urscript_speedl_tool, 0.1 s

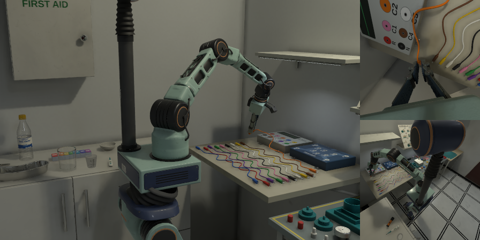R 360 475 1839, -11 90 42, -50 31 -81, 10. Base. Camera 555, 0 23 97, 100 0 0

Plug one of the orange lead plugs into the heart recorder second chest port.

speedl(in_tool([0.112, -0.017, -0.078, -0.20, 0.84, -0.96]), a=5)
rq_move(255)
set_base([0.000, 0.000, 0.00])
